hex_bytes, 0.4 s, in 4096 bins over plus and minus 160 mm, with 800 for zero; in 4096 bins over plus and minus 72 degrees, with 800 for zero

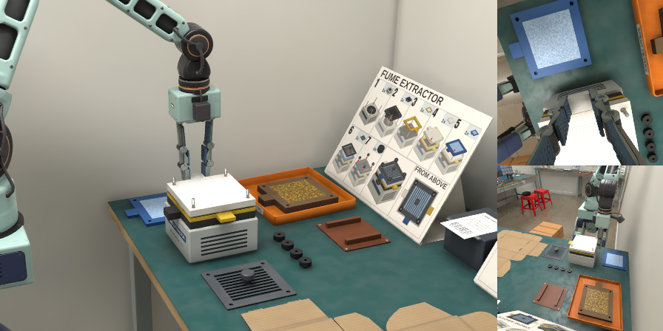R -105 674 1592, 0 100 1, 91 -1 41, 31. Base. Camera 806, 0 38 92, 100 -1 0

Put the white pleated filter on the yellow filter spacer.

7FD7FD842800800800DB0800800800
